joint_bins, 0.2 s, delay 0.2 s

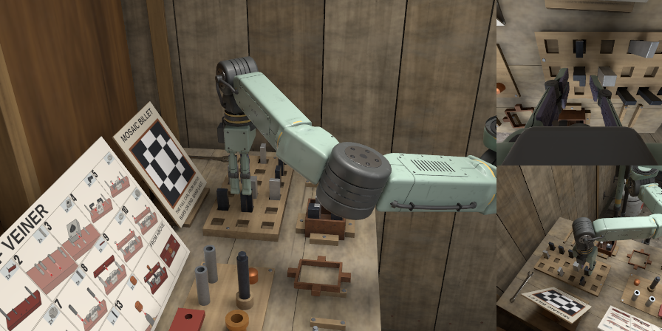R joints -38 104 79 90 76 100 126, 754 -80 94, 0 0 -100, -1 -100 0, 36. Torso joints 557. Base. Camera 541 889 675, 18 -86 -48, -98 -18 -4

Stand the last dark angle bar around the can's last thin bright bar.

128 127 129 129 129 127 128 67 128 128 128 128
